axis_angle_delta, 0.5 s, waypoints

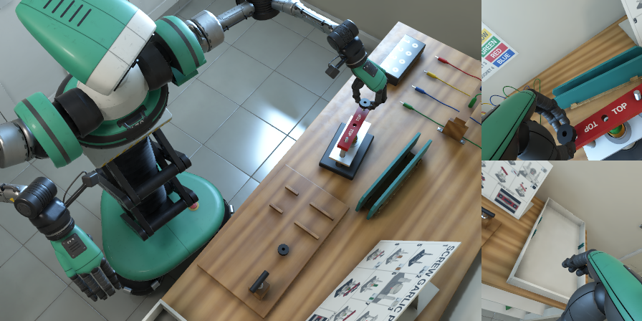R 457 -299 1168, 0 0 -100, 100 0 0, 96, tips 15 -12 123, 21 106 124, 4 106 125, -13 107 122, -28 104 102. L 493 523 1062, 2 0 -100, -94 -35 -2, 21, tips 16 -27 124, 23 -64 125, 6 -62 125, -10 -43 56, -22 -42 51. Base. Camera 935 -289 2223, -39 32 -86, 65 76 -2

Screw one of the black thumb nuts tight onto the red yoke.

right position: 0.0 0.0 0.0
left position: 0.1 0.1 -0.1; rotation: -0.25 0.94 -0.23 0.1; gripper: 0.6; thumb: 0.0 -1.3 -0.4; index: -0.1 0.6 -0.2; middle: -0.1 0.6 -0.2; ring: 0.0 0.0 0.0; little: 0.0 0.0 0.0
